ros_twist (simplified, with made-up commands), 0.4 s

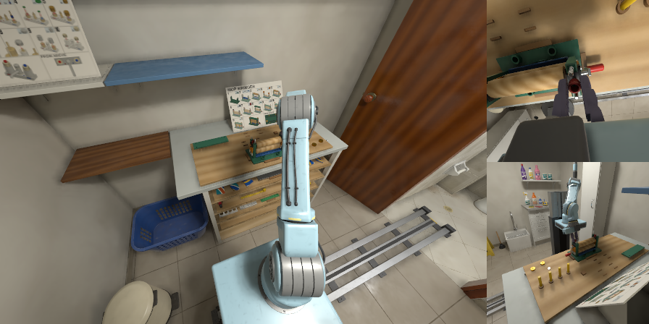R 658 -325 998, 33 0 -94, 1 -100 0, 17. Base. Camera 16 156 1544, 65 -25 -72, -35 -94 0

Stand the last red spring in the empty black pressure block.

twist: {linear: {x: 0.000, y: -0.001, z: -0.025}, angular: {x: 0.00, y: 0.00, z: 0.00}}
gripper: {position: 0.000}
cmd_vel: {linear: {x: 0.000, y: 0.000}, angular: {z: 0.000}}
